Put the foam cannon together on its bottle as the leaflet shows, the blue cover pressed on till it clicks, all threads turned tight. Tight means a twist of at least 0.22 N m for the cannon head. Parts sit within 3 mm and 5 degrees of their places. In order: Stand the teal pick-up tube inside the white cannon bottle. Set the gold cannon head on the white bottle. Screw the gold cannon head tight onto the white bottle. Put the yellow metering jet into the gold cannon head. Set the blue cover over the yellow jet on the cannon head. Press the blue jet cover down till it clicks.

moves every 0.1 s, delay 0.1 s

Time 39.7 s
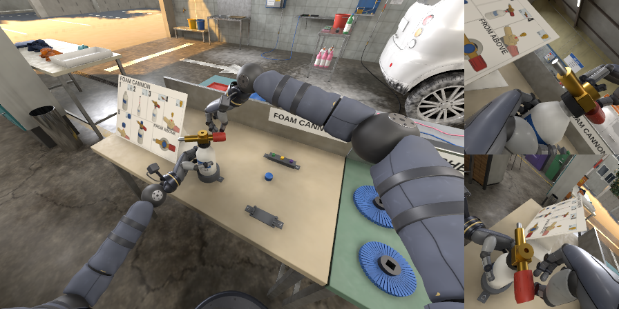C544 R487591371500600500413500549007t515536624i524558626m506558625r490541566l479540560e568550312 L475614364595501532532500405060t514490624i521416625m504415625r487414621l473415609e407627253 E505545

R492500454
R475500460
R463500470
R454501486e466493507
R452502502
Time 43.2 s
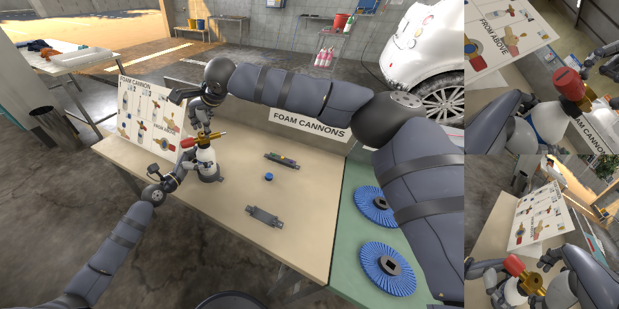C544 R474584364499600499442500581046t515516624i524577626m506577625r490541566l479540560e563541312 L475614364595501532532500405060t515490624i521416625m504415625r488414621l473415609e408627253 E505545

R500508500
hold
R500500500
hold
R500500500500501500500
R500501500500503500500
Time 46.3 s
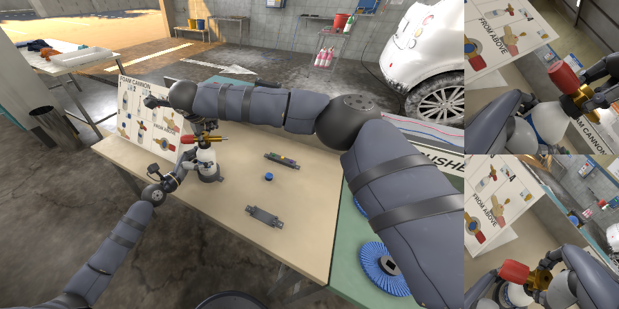C544 R474592364500600500517500599027t509526624i522566625m505570625r490541558l479540553e547542312 L475614364595501532532500405060t514491624i521416625m504415625r488414622l473415609e407627253 E505545

R501499500500507500500
Rt515545477i499476491r499501499
hold
R501499499t516545477i498477491r499501499l500501499
R501499499500502500500
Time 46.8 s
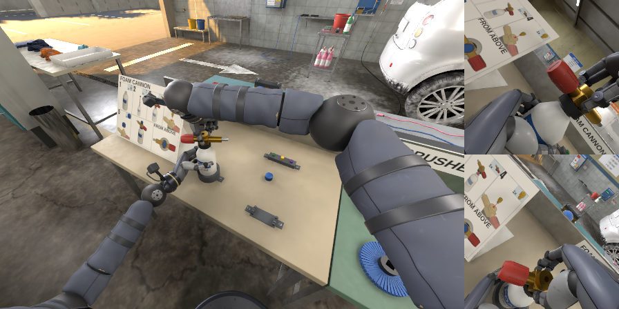C544 R474592364500600500524500597027t509525624i525565625m504569625r490542557l478541552e544542312 L475614364595501531531500405060t514491624i521416625m504415625r488414622l473415609e407627253 E505545

R501499499500506500500
R501499499500511500500t516546477r500501500
R500499499500514499500
R500499499500513499500
R500499499500509500500t519546476
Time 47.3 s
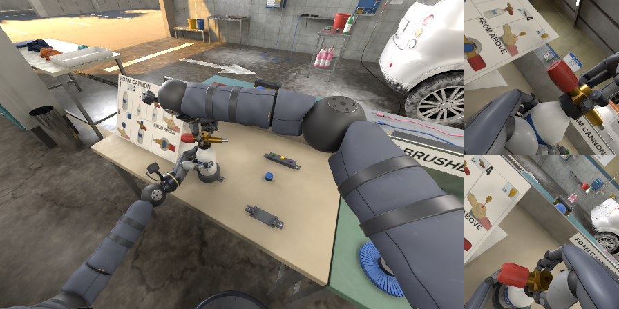C544 R474592364500600500538500593027t508525624i524564625m505570625r490543556l478542551e541542311 L475614364595501531531500405060t514491624i521416625m504416625r488414622l473415609e406627253 E505545

hold
hold
R501498499499496500500t517537485i497483494m500479491 Lt503466493i499517498m500508498r500504500l500503501
R501498499499491500500t506513498i499494499m500492498 Lt501488500i500506500m500503500r500501500l500501500
R501498499500494500500t499499500i500501500m500501500 Lt500501500i500499500m500499500r500499500l500499500
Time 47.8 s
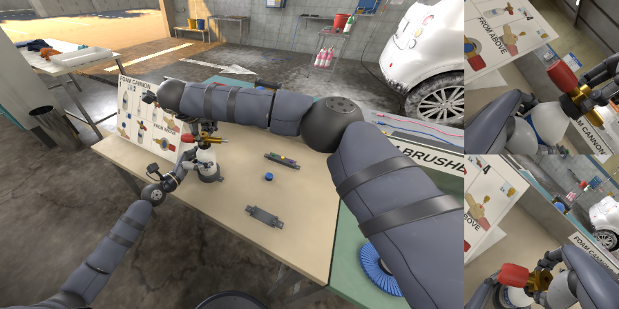C544 R474592364500600500536500593027t509525624i525565625m506570625r490543556l478542551e540542311 L475614364595501531531500405061t514491624i521416625m504416625r488414622l473415609e406626254 E505545

Rt498498499i500502499m499502500 Lt500502500i500498500m500498500r500498500l500498500
Rt499498499i500503499m499504500 Lt500502500i500496500m500496500r500496500l500497500
R500498500t499497499i500503500m499504500 Lt500503500i500495500m500495500r500495500l500496500
R500492500t503491500i499511500m500511499r500498503l501498502 Lt501511499i500489500m500489500r500489500l500493498
R502483500t508505501i499500500m501495499r500497510l501497509 Lt501512500i500488500m500487500r500488500l500491497
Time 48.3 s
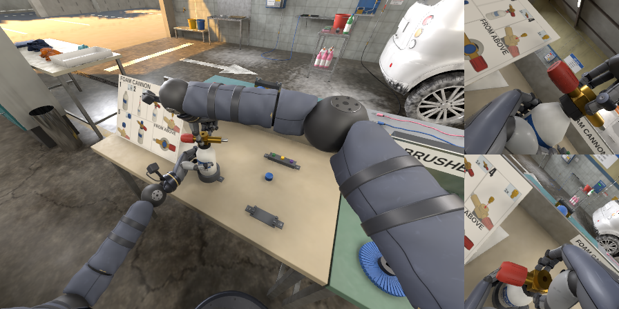C544 R474591364500600500533500594036t507521623i525569625m505575626r490543556l478542551e542542311 L475614364595501532532500405071t514496624i521411625m504411625r488409622l473410609e408627253 E505545

R508476501500498500500t507505501i499497500m501495499 Lt501508500i500493500m500492500r500492500l500492497
R517474504500495500500i499496500m501489500 L499500499m500498500r500499500
R532487507500492500500t501504500i500497500m500496500e536492502 L492500497t501499500
R545503510500489500500t501500500i500501500m500501500e550499502 L483500494
R550511511500488500500t501510498i500495499m500498499r500500499l500501499e556506499 L470499489t500499500e470485488
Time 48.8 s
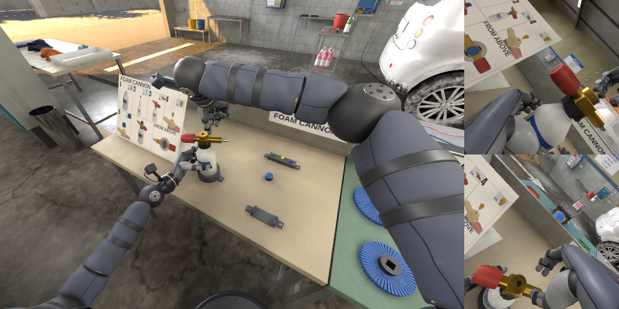C544 R487582367500600500522499598029t515525624i524569625m506569625r490540566l479539560e557537312 L471615363595501532532500405089t515506624i521402626m504401625r488401622l473401605e403625252 E505545

R549512510499488500500t500501500i500499500m500498500r500501500l500501500e554509496 L460496486e477488479
R547513509499488500500t501508498i499496499m500495499r500500499l500500499e551511493 L459485485e478487479
R547515510500487500500t500497501i500501501m500499501r500500501l501500500e548513490 L465474487e476483485
R547520510500487500500t501506499i500498500m500498499r500500499e545515488 L474477491e481486490
R546523510500488500500t500496501i500503501m500501501r500500501e541516486 L483485494e490492492
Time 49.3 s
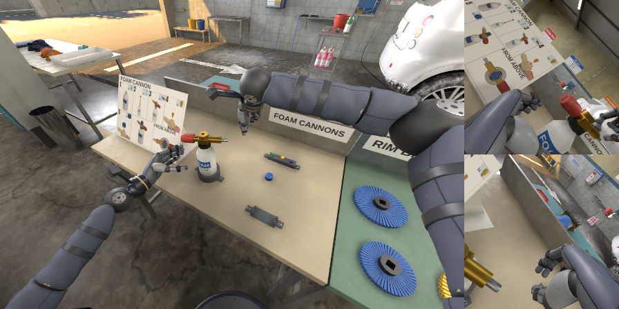C544 R512589372501600500500500600021t515530623i523566625m506567625r490540566l479539559e580542309 L453607357595501532532500405089t515505624i521402626m504401625r488401622l473401605e391618243 E505545

R544525510500488500500i500501500e537517485 L491493497e497497496
R542527509500488500500e533517484 Le500500499
R540530508500488500500 L500499500
R539531508500488500500
R539532508500488501500
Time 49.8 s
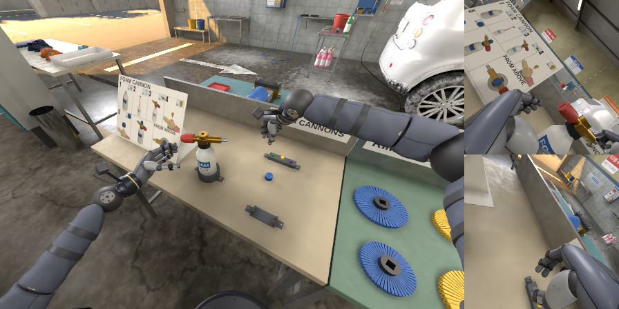C544 R535604377501600500477500597025t515527624i523567625m506567625r490540566l479539559e599552300 L449604355595501532532500405089t515505624i521402626m504401625r488401622l473401605e388616241 E505545

R538533508500489501500
R535532507500490500500
R529531506500491499500
R518526504501494500500e503509497
R507519502e501506498
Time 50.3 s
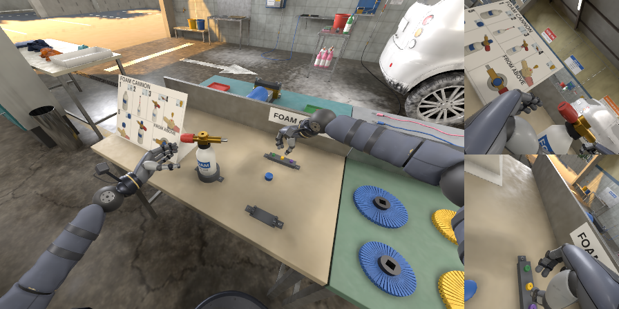C544 R553622381500600499459501591025t515527624i523567625m506567625r490540566l479539559e607562294 L449604355595501532532500405089t515505624i521402626m504401625r488401622l473401605e388616241 E505545

R502510500 L500500500
R500503499500500499500
hold
hold
R499506500
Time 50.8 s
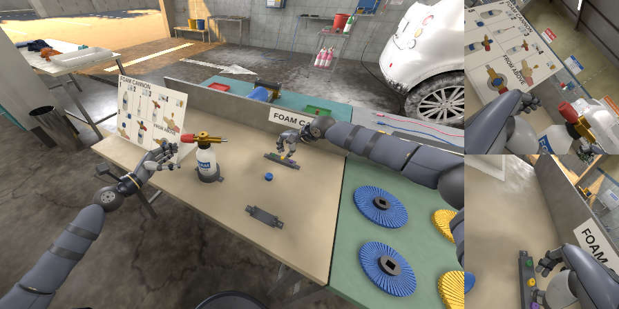C544 R554626381501600500458500591025t515527624i523567625m506567625r490540566l479539559e608564293 L449605355595501532532500405089t515505624i521402626m504401625r488401622l473401605e389616241 E505545

R499512500500499501500
R500514500
R500511501t500503501i500497501m500496500
R499507500t500504501i500496501m500495500
R499504500t500504500i500495500m500495500
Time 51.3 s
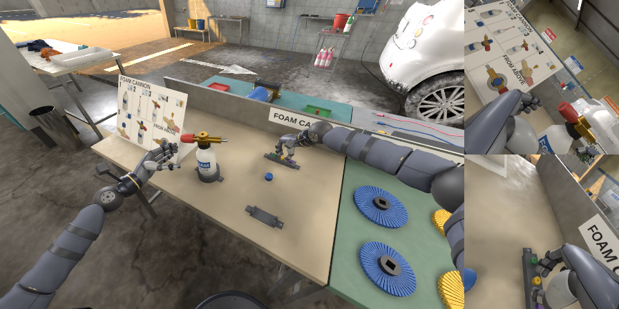C544 R554632381500600500457500590023t515528624i523566626m506565626r490540566l479539559e607567294 L449604355595501532532500405089t515505624i521402626m504401625r488401622l473401605e388616241 E505545

R500501500t500506500i500493500m500495500
Rt500506500i500493500m500495500
Ri500494500m500495500
Rt500506500i500493500m500494500
Rt499501499i500494499m500499499
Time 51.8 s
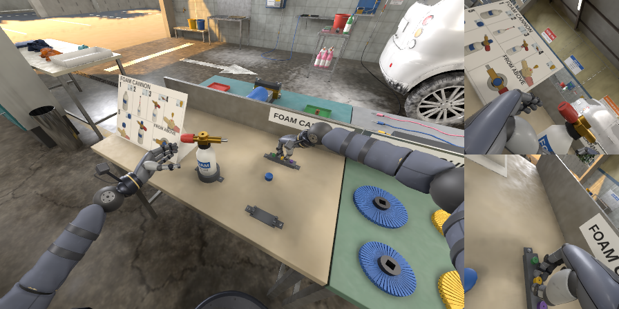C544 R554632382500600500457500590008t516534625i524558626m506558626r490540566l479539559e607567294 L449604355595501532532500405089t515505624i521402626m504401625r488401622l473401605e389616241 E505545

Rt500507497i499496498m500498498r500500499
Rt501512496i499496497m500496497r500500497l500500498
Rt502514496i499496498m500495498
R500498500t501510497r500500497l500500497
R500492500r500500497
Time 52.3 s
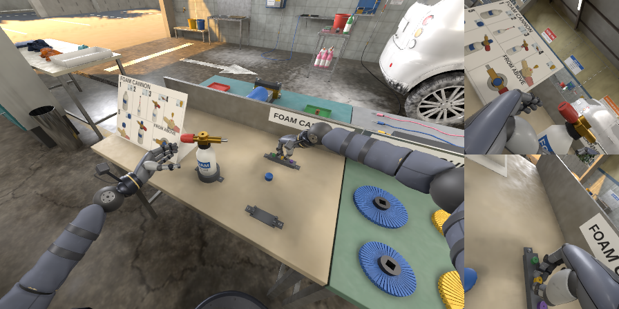C544 R554632381500600500457500590005t515537624i524556626m506558625r490540564l479539558e607567294 L449604355595501532532500405089t515505624i521402626m504401625r488401622l473401605e389616241 E505545

R499483500r500500497l501500498
R493471498500497500500r500500497l501501498
R486463496499494500500t501510497r500500497l501501498
R475461495499490500500l500500498e495483506
R465463493500486500500i498494498m500494497r500501497l500500498e491482509
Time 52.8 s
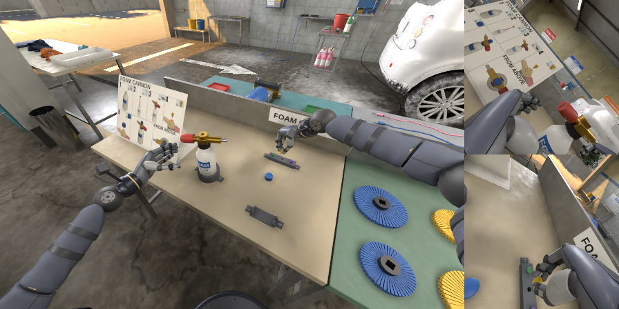C544 R550618381500600500452500587006t515536624i524556626m506558625r490540560l479540554e607563294 L449604355595501532532500405089t515505624i521402626m504401625r488401622l473401605e388616241 E505545

R462464491500484500500t502511497l500500498
R462464491500484500500l500501498
R461464491500484500500r500501499
R460465491500484500500t501512496l500501499
R458467491499483500500r500501499
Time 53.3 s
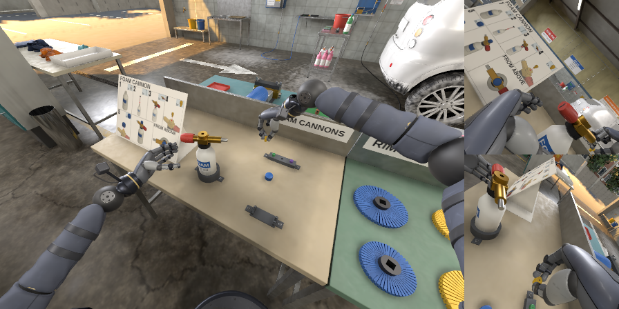C544 R528598376500600500427500569006t516536625i524556626m507557625r490541557l478541551e600554300 L449604355595501532532500405089t515505624i521402626m504401625r488401622l473401605e388616241 E505545

R457470491499483500500e472488515
R456474491500482500500r499501499e471488513
R456476490500482501500t502513495i499493497m499494497r499501499e467490514
R456481490500482501500e465494513
R456484490500482500500r500501500e463495511
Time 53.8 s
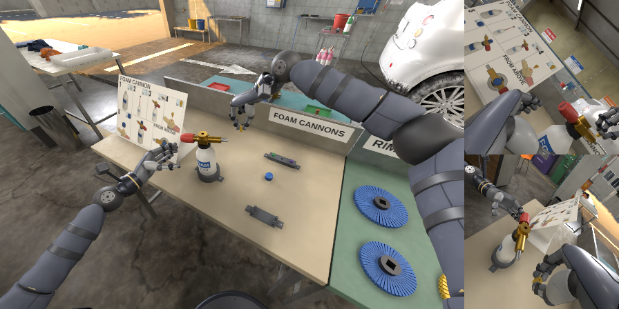C544 R502582370500600500407500537005t516536624i524556625m506557625r490542556l478541551e581547309 L449604355595501532532500405089t515505624i521402626m504401625r488401622l473401605e388616241 E505545

R455487490500482500500e459495510
R455489490500482500500
R458491490500482500500
R462494491500484500500
R475503494500490500500e472497501
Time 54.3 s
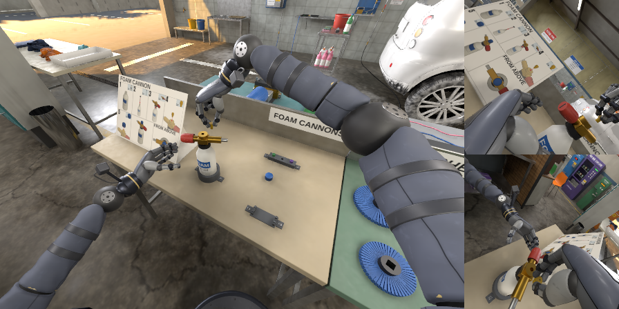C544 R478577365501600499400501504005t516537624i524556625m506557625r490543556l478541551e556546313 L449604355595501532532500405089t515505624i521402626m504401625r488401622l473401605e389616241 E505545

R488511497501495501500e490498501
R497509500e500499500
hold
hold
hold
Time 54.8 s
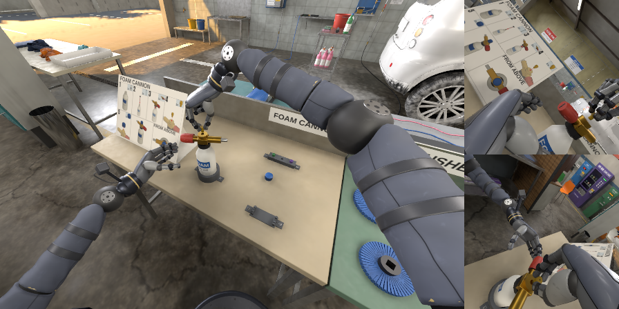C544 R475580364500600500400500499005t516537624i524556625m506557625r490543556l478541551e554545313 L449604355595501532532500405089t515505624i521402626m504401625r488401622l473401605e388616241 E505545

R500502499500500501500
R501504499501500502500
R501504499501500502500
R501504499
R500505500
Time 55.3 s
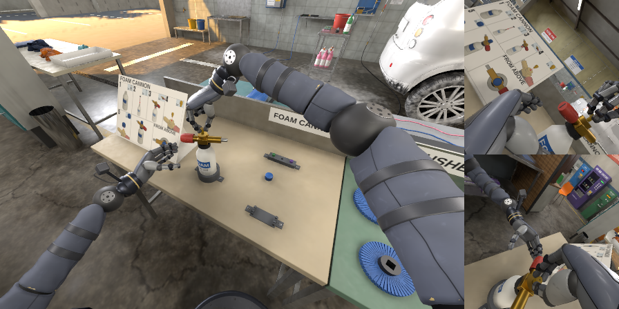C544 R475581364497600501400497499005t516537624i524556625m506557625r490543556l478541551e556546313 L449604355595501532532500405089t515505624i521402626m504401625r488401622l473401605e388616241 E505545

R500506500
R500506500
R500506500
hold
R500502499
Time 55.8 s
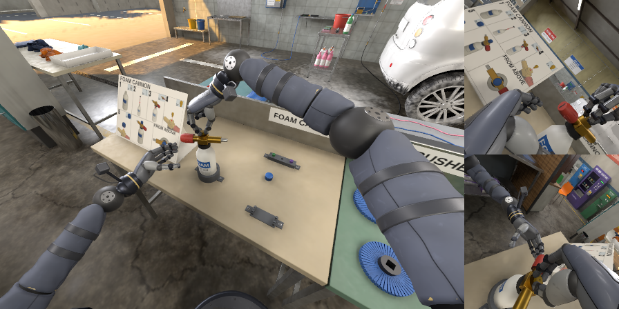C544 R475584364497600501400497499005t516537624i524556625m506557625r490543556l478541551e556548313 L449604355595501532532500405089t515505624i521402626m504401625r488401622l473401605e388616241 E505545

hold
hold
R500501500t501509497i498495498m500495498
Rt500503499i499498499m500498499
Rt500499500i500501500m500501500
R500499500t500498500i501502500m500502500
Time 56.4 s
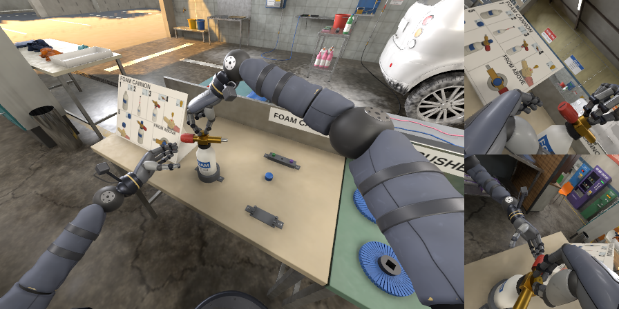C544 R475584364497600501400497499006t516536624i524556625m506558625r490543556l478541551e557548313 L449604355595501532532500405089t515505624i521402626m504401625r488401622l473401605e388616241 E505545

R501493500t500497500i500503500m500503500
R503486498500499500500t501500500i500500499m500500499
R513487489500496500500t500495500i500506500m500505500r500500501l500500501
R525493480500492500500t500487500i500514500m500513500r500497503l500500503
R534504475500489500500t499485501i500517501m500515501r500498506l500499503e538505497
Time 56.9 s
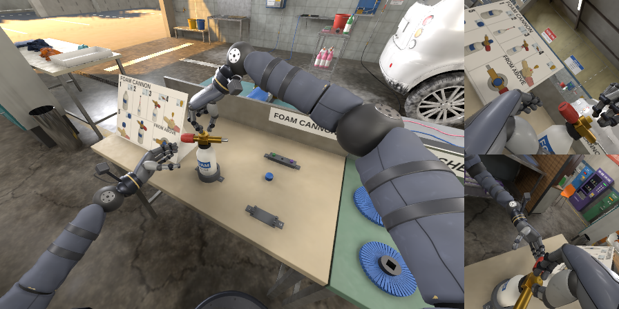C544 R479579360498600501400498495014t516532624i524561625m506562625r490543557l478541551e560546313 L449604355595501532532500405089t515505624i521402626m504401625r488401622l473401605e389616241 E505545

R537514472499487499500r500500504l501498505e540510494
R538520473499487499500t500494500r500500503l500499503e538515493
R539523478499487499500i499502500r500500502l500500503e535517491
R540528485499486499500r500500502l500500502e531519489
R540530492499486500500r500500502e525519490
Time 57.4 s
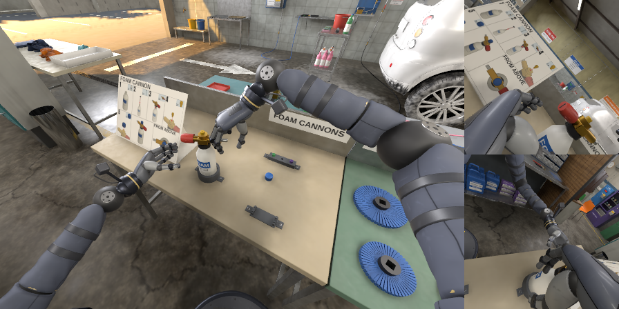C544 R499589347499600501404499471042t515518624i524576626m506575625r490541562l478540557e581553309 L449604355595501532532500405089t515505624i521402626m504401625r488401622l473401605e389616241 E505545

R539532500499487499500r500500502l501500501
R537534506500488499500r500500502l501500501
R535535512500489499500r500500502
R534535515500490499500r500499501l500499501
R533535517500490499500r500499501
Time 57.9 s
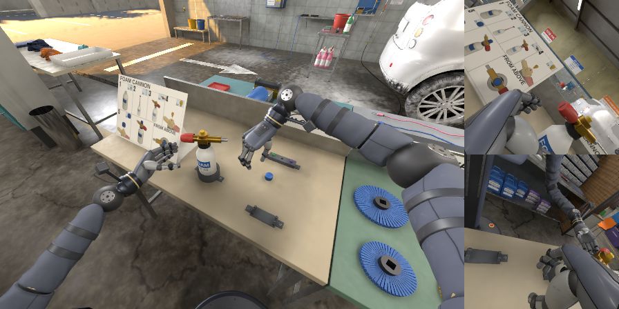C544 R520607350499600500413499450043t515518624i523576626m506575625r490541565l479540559e589563305 L449604355595501532532500405089t515505624i521402626m504401625r488401622l473401605e388615241 E505545

R532534518500490499500e490509503
R529534516500491499500e488507504
R524532513500492499500
R515527508500495499500
R506519503
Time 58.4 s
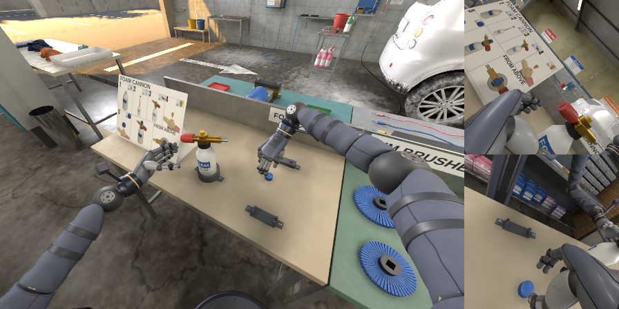C544 R536626358500600499423500436043t515518624i523576626m506575625r490540566l478539559e584569306 L449604355595501532532500405089t515505624i521402626m504401625r488401622l473401605e388616241 E505545

R501510500
hold
hold
R500506502501499501500
R500512503
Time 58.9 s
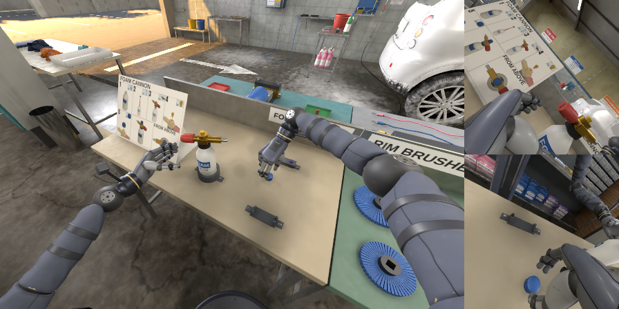C544 R536630358501600500424500436043t515518624i523576626m506575625r490540566l478539559e582572307 L449604355595501532532500405089t515505624i521402626m504401625r488401622l473401605e388616241 E505545

R500514501
R500512500t500504500i500495500m500496500
R500507500t500505500i500494500m500495500
R500503500i500494500m500495500
Rt500504500i500494500m500495500
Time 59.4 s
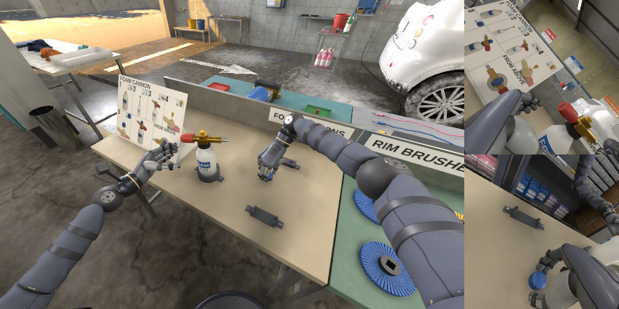C544 R536636359500600500424500435035t515521624i523571626m506572625r490540566l478539559e580574307 L449604355595501532532500405089t515505624i521402626m504401625r488401622l473401605e388616241 E505545

Rt500504500i500494500m500495500
Ri500494500m500495500
Rt500504500i500494500m500495500
Rt500499500i500499500m500494500
Rt500502499i500497499m500499499
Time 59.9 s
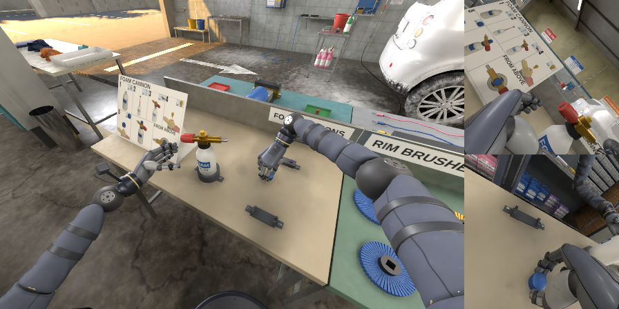C544 R536636359500600500424500435026t515524625i524564626m506565626r490540566l478539559e580575307 L449604355595501532532500405089t515505624i521402626m504401625r488401622l473401605e388616241 E505545

Rt500508498i500495498m500498498r500500499l501500499
Rt501514497i499494498m500497498r500500497l501500497
R500499500
R500492500i499494499m500496499r500500497
R499482500i499493498m500495498r500500497l501501497
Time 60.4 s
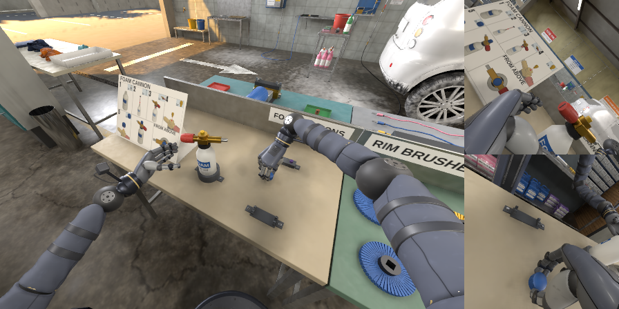C544 R536635359500600500424500435024t515525624i524564625m506565625r490540563l479539557e580575307 L449604355595501532532500405089t515505624i521402626m504401625r488401622l473401605e388616241 E505545

R496469502500502500500
R492459505500503500500t501512497r500500497e502479503
R486455509500505500500r500500497l500500498e495475506
R480454512500507500500t501513497l500500498
R477453514500509500500r500501497
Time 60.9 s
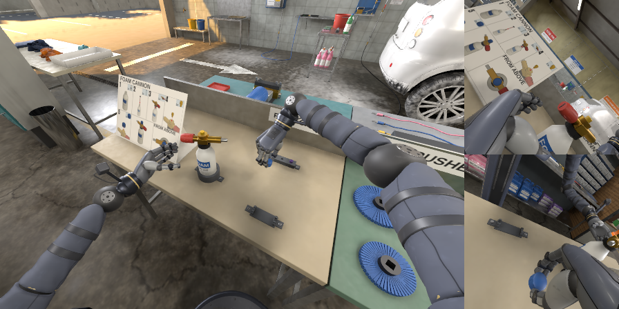C544 R532615362500600500420500440023t515525624i524563625m506564625r490540559l479540553e580566308 L449604355595501532532500405089t515505624i521402626m504401625r488401622l473401605e388616241 E505545

R476453514500509500500
R474454512500509500500l500501499
R471456510500510500500
R467460508500511500500r499501499e478476502
R462464505500512500500e479477501
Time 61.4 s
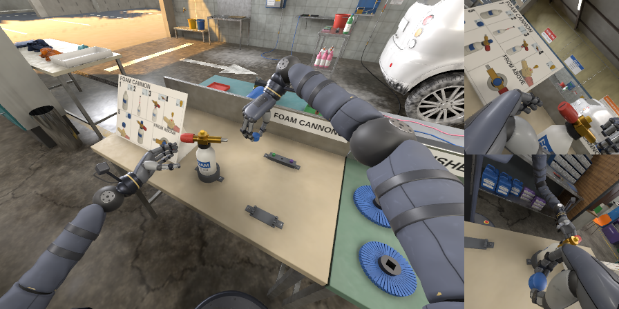C544 R515588369500600500409500458023t515525624i524563625m506564625r490541557l479541552e566550312 L449604355595501532532500405089t515505624i521402626m504401625r488401622l473401605e388615241 E505545

R457470501500514500500r499502499l500501499
R453476497500515500500
R450484493500515500500
R449489491501516500500
R450493490501515500500e490493498
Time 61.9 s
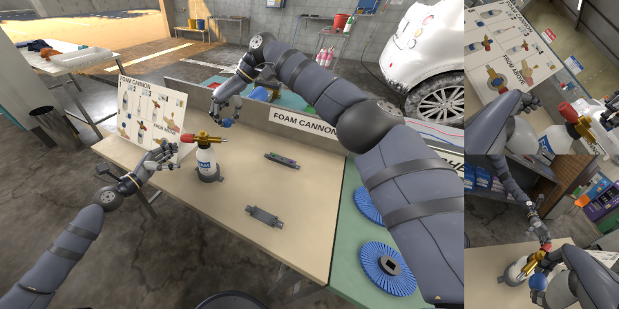C544 R491577367501600500402500482023t515525624i524563625m506564625r490543556l478542551e558545313 L449604355595501532532500405089t515505624i521402626m504401625r488401622l473401605e388616241 E505545

R455496490500514501500e488489499
R471505493500509501500e495492498
R487512496500504501500
R497509500
hold
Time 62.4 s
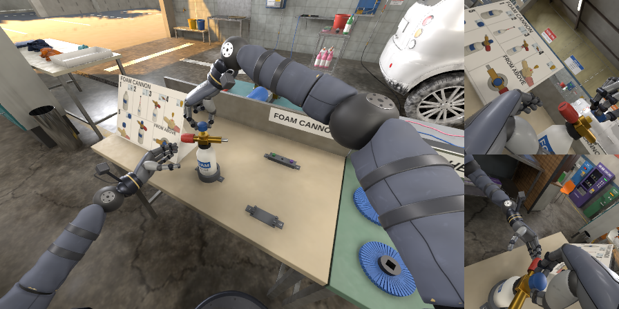C544 R475579364500600500400500499023t515525624i524563625m506564625r490543556l478542551e554542312 L449604355595501532532500405089t515505624i521402626m504401625r488401622l473401605e389616241 E505545

hold
R500500499
R500501499
R499503500500500498500
R498505500500500497500
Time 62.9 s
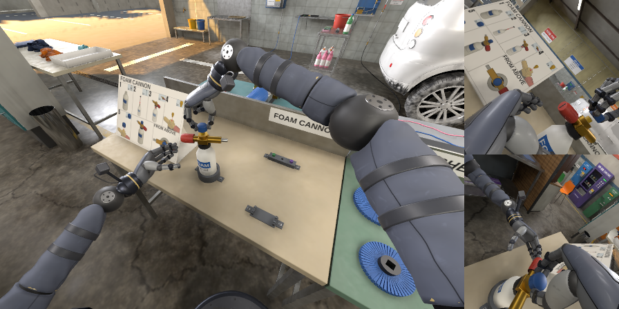C544 R474579364500600500400500499023t515525624i524563625m506564625r490543556l478542551e554542312 L449604355595501532532500405089t515505624i521402626m504401625r488401622l473401605e389616241 E505545

R498506499
R499508499
R501508500
R501506501t502510498i499495499m500496499
Rt501503500i500498500m500499500
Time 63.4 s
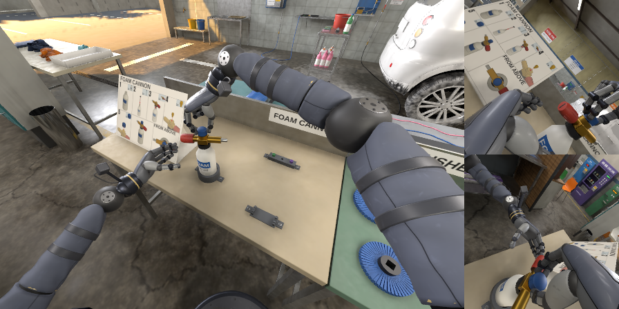C544 R474583364502600500400502499023t515525624i524563625m506564625r490543556l478542551e552544313 L449604355595501532532500405089t515505624i521402626m504401625r488401622l473401605e388616241 E505545

R500500500t500499500i500501500m500501500
Rt499498500i500502500m500502500
R500499500t500497500i500504500m500504500
R500494500t500496500i500504500m500504500
R501488499t500498500i500506500m500505500r500499501l500499501
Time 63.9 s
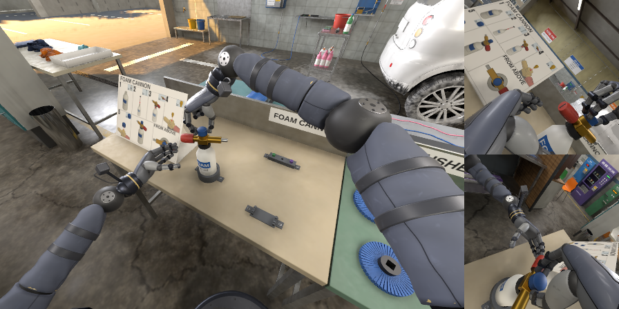C544 R474582364502600500400502499031t515522624i524567626m506568625r490543556l478542551e552543312 L449604355595501532532500405089t515505624i521402626m504401625r488401622l473401605e388616241 E505545

R502486499500500501500t499500500r501497503
R504488500500500502500t500506500i500494500m500496500r500498510l501497509
Ri500494500m500496500r500499509l501498508
Rt500506500i500493499m500495500
Rt500505500i500493499m500495500
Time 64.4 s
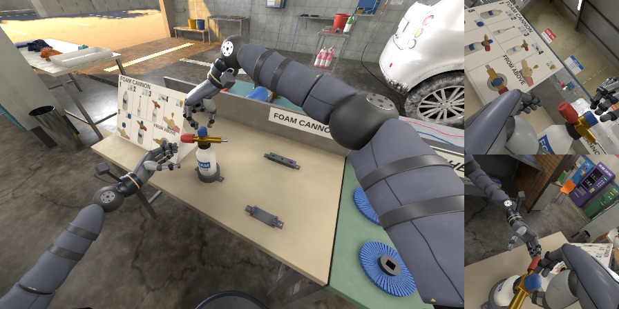C544 R475578364500600500400500499025t515525624i524565626m506567625r490540565l479539559e554542312 L449604355595501532532500405089t515505624i521402626m504401625r488401622l473401605e388616241 E505545

Rt500504500i500494500
Rt500504500m500495500
Rt500504500i500496500m500495500
Rt500505500m500495500
Rt500505500m500495500
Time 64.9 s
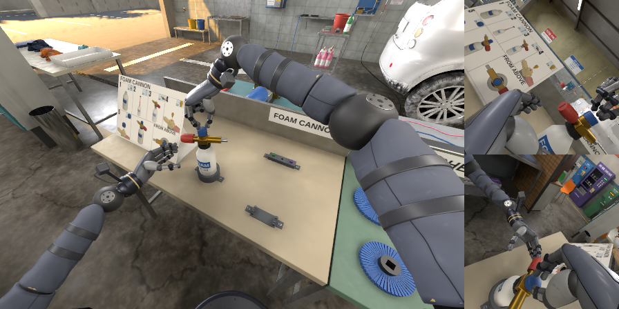C544 R475578364500600500400500499012t515532624i524557625m506560625r490540566l479539559e554542312 L449604355595501532532500405089t515505624i521402626m504401625r488401622l473401605e388616241 E505545

Rt500505500
Rt500503499i499498500m500499500
Rt500507498i499496499m500497499r500500498l500500499
Rt500502500i500499500m500499500r501500500l501500500
R500501500t500505499i500499499m500497499r500500499l500500499
